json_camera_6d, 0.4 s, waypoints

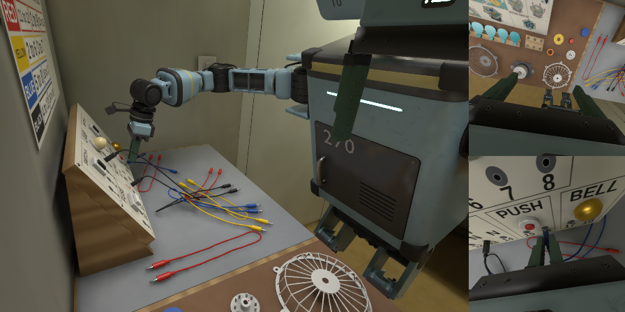R -325 2 789, -31 91 27, -48 -39 78, 10. L 142 -5 211, -7 91 41, -48 -39 78, 110. Base. Camera 441, 7 -91 -41
{"right": {"position": [-0.325, 0.002, 0.789], "rotation": [-0.822, -0.112, -0.559, -0.481, -0.391, 0.785], "gripper": 0.010}, "left": {"position": [0.142, -0.005, 0.211], "rotation": [-0.873, 0.138, -0.468, -0.482, -0.389, 0.785], "gripper": 0.110}, "base": [0.000, 0.000, 0.000]}

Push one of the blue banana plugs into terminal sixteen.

{"right": {"position": [-0.338, 0.011, 0.786], "rotation": [-0.821, -0.116, -0.559, -0.480, -0.392, 0.785], "gripper": 0.000}, "left": {"position": [0.141, -0.005, 0.211], "rotation": [-0.873, 0.139, -0.467, -0.482, -0.389, 0.785], "gripper": 0.110}, "base": [0.000, 0.000, 0.000]}
